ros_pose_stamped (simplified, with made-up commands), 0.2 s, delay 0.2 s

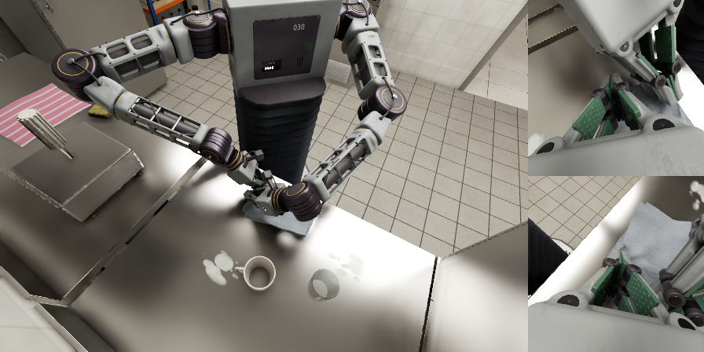R 446 -148 32, 26 57 -78, 91 -40 1, 0. L 482 -202 47, -56 -44 -71, -61 79 -1, 0. Camera 847 -264 705, -55 15 -82, 24 97 2
right_pose: {position: {x: 0.4457, y: -0.1483, z: 0.0318}, orientation: {x: -0.790, y: -0.517, z: -0.280, w: 0.177}}
right_gripper: {position: 0.0000}
left_pose: {position: {x: 0.4819, y: -0.2021, z: 0.0469}, orientation: {x: 0.299, y: -0.874, z: 0.128, w: 0.361}}
left_gripper: {position: 0.0000}

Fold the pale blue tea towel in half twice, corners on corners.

right_pose: {position: {x: 0.4451, y: -0.1474, z: 0.0289}, orientation: {x: -0.789, y: -0.517, z: -0.279, w: 0.178}}
left_pose: {position: {x: 0.4825, y: -0.2030, z: 0.0431}, orientation: {x: 0.299, y: -0.874, z: 0.127, w: 0.361}}
